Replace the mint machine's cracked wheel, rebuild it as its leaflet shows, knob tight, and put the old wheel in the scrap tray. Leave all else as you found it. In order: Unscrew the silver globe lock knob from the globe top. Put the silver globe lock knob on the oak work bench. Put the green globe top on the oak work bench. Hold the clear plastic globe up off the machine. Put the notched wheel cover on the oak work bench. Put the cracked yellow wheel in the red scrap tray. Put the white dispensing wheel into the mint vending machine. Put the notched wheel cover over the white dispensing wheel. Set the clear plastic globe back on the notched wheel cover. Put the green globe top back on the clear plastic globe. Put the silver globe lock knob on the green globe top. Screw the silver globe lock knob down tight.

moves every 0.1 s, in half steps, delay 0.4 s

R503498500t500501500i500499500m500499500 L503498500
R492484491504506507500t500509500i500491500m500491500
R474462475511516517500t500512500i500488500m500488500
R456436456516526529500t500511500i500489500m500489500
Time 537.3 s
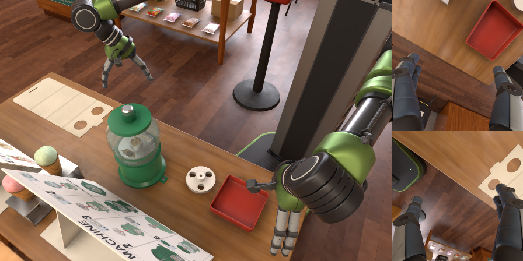C548 R443641429500600499402500482126t500425646i512574647m488574647e503556455 L543641309495600496508504600126t500575645i512426647m488426647e602565356

R448414441518536537500t500510499i500490499m500490499
R453400432518544540500t500511500i500489500m500489500
R465390426517550542500t500511500i500489500m500489500
R482388424515556540500t500512500i500488500m500488500
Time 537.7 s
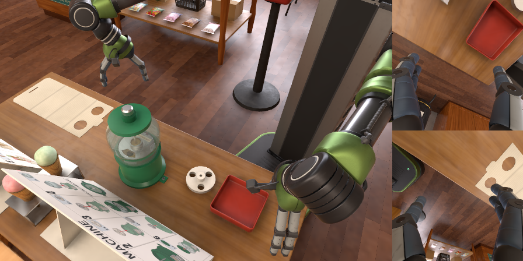C548 R440637426493600504401494488109t500436646i512562647m488562647e503556453 L543641309495600496508504600126t500575645i512426647m488426647e602565356

R499388425514560539500t500511500i500489500m500489500 L503498503
R518394426513562534500t500511500i500489500m500489500
R534400425509564530500t500511500i500488500m500488500
R548410423505566528500t500512500i500488500m500488500
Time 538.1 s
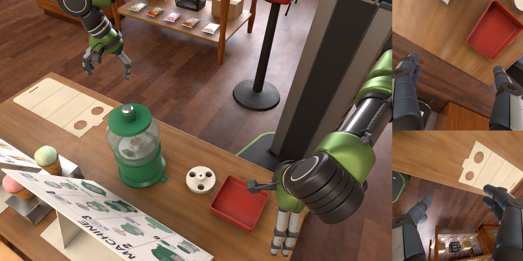C548 R432621415475595518404473510084t500449646i512550647m488550647e506556448 L543641309495600496508504600126t500575645i512426647m488426647e601565356

R555422421498568527500t500512500i500488500m500488500
R563436417493568525500t500502500i500499500m500499500
R568448415489568524500t500512497i500490498m500490498
R576460411485568519500t500505500i500495500m500495500
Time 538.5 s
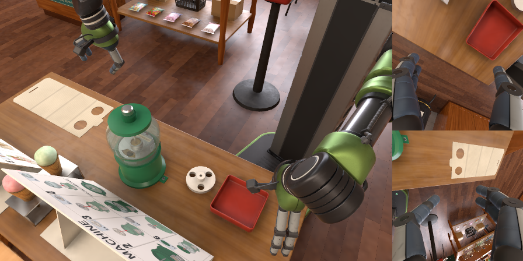C548 R435605404467588533419455538057t500462646i512536647m488536647e511557441 L543641309495600496508504600126t500575645i512426647m488426647e602565356

R583470407480568516500t500513497i500489498m500489498
R587482403475566512500t500524491i500481494m500481494
R590494400474564508500t500498501i500501501m500501501
R593504400473562503500i500506502m500506502
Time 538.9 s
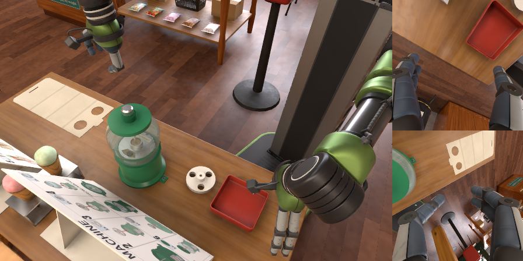C548 R446596389470586542448449569036t500473645i512527646m488527646e516557435 L543641309495600496508504600126t500575645i512426647m488426647e602565356

R594512399470558500500
R593518400469556496500
R593522400468552495500
R590526403469550490500
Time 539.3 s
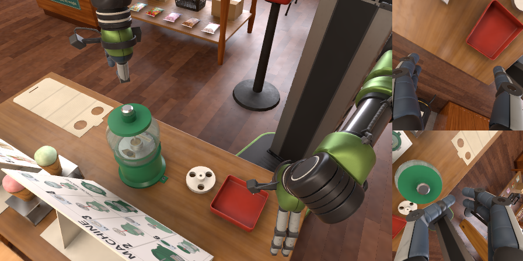C548 R460595373480590539478457588030t500476645i512524646m488524646e522558431 L543641309495600496508504600126t500575645i512426647m488426647e602565356

R587528406468546489500
R581528414471540489500
R572526425474534489500
R553520445481526491500
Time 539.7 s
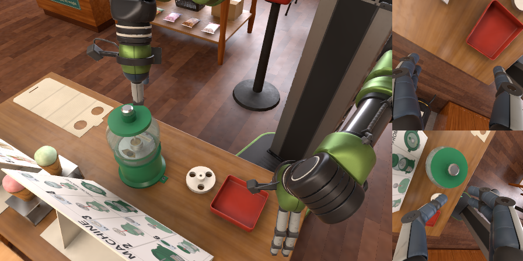C548 R472598359491595529500471596037t500473646i512526647m488526647e528559428 L543641309495600496508504600126t500575645i512426647m488426647e602565356

R534512469
hold
hold
hold
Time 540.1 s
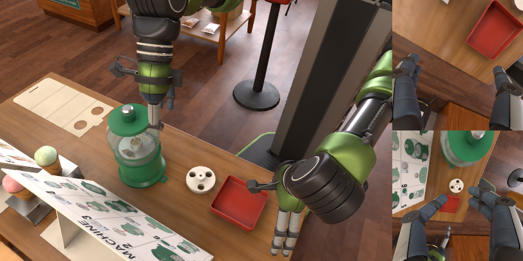C548 R484603346501599517518483597037t500473646i512526647m488526647e532560426 L543641309495600496508504600126t500575645i512426647m488426647e602565356

hold
hold
hold
R500498506
hold
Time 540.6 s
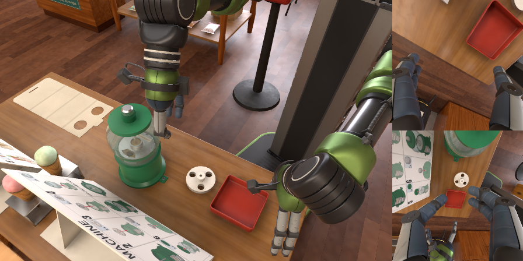C548 R486603344503599514521486597037t500473646i512526647m488526647e533560426 L543641309495600496508504600126t500575645i512426647m488426647e602565356

hold
R501498504
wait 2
R503496503 L501496501
R503486503e497486497 L501488501e496484496
R500472503e497472497 L501474501e496470496
R500462503e497460497 L500462503e496458496
R500462503e497460497 L501462504e496458496
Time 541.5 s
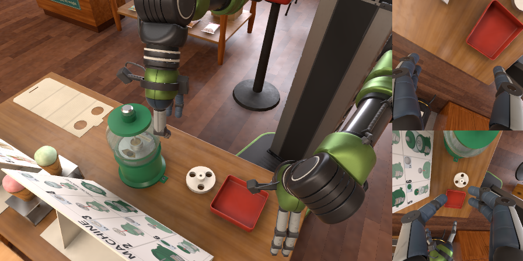C548 R486603344503599514521486597037t500473646i512526647m488526647e533561426 L543641309495600496508504600126t500575645i512426647m488426647e602565356

L501474504
hold
hold
hold
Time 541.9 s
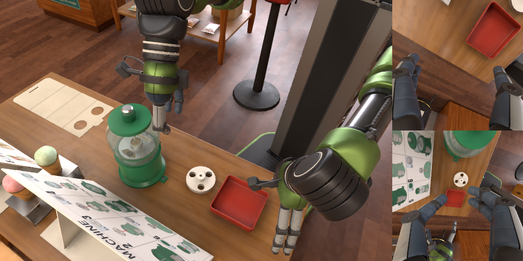C548 R486598344503599514521486597037t500473646i512526647m488526647e533556426 L543636309495600496508504600126t500575645i512426647m488426647e602561356

B500499500
B501490500
B503476500
B506461500
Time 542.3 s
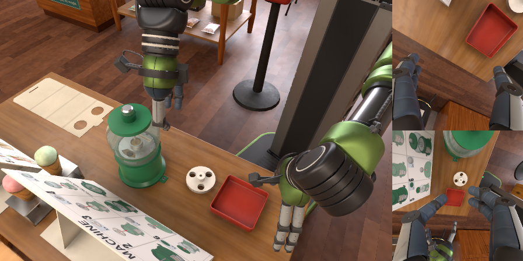C548 R486598344503599514521486597037t500473646i512526647m488526647e533555426 L543635309495600496508504600126t500575645i512426647m488426647e602560356

B507450499
B508444499
B508444499
B507451499
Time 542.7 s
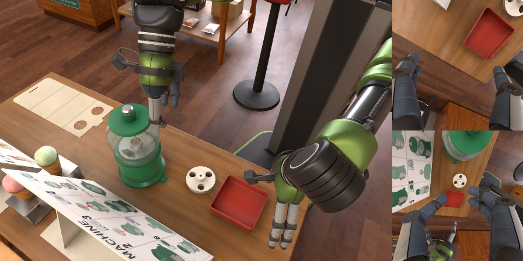C548 R481597349502599515521485597037t500473646i512526647m488526647e526555432 L538636314495600497508504600126t500575645i512426647m488426647e595560362

B505463500
B503479500
hold
hold
